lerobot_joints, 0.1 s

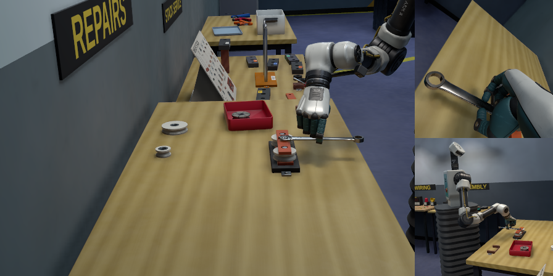R joints -15 27 124 37 -68 -18, 358 -263 43, 4 -1 -100, 84 54 3, 5, tips 17 31 108, 20 56 107, 6 45 62, -10 43 56, -22 42 51. Torso joints 441. Base. Camera 1422 557 534, -61 -72 -33, -75 66 -4
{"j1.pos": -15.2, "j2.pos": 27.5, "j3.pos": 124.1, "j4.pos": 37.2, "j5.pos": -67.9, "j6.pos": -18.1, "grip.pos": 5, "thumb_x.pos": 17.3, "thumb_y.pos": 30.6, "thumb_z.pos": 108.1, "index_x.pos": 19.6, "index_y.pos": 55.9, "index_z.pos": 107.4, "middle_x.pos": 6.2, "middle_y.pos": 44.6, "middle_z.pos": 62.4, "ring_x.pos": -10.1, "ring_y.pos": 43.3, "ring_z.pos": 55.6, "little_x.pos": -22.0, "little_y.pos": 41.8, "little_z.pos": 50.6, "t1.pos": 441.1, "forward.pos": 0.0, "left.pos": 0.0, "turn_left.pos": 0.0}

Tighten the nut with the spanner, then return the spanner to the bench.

{"j1.pos": -13.0, "j2.pos": 21.8, "j3.pos": 123.7, "j4.pos": 30.7, "j5.pos": -70.4, "j6.pos": -16.3, "grip.pos": 0, "thumb_x.pos": 18.1, "thumb_y.pos": 43.4, "thumb_z.pos": 100.6, "index_x.pos": 20.5, "index_y.pos": 48.7, "index_z.pos": 102.8, "middle_x.pos": 6.2, "middle_y.pos": 44.7, "middle_z.pos": 62.4, "ring_x.pos": -10.2, "ring_y.pos": 43.6, "ring_z.pos": 55.5, "little_x.pos": -21.2, "little_y.pos": 41.0, "little_z.pos": 51.1, "t1.pos": 441.1, "forward.pos": -0.1, "left.pos": 0.0, "turn_left.pos": 0.0}
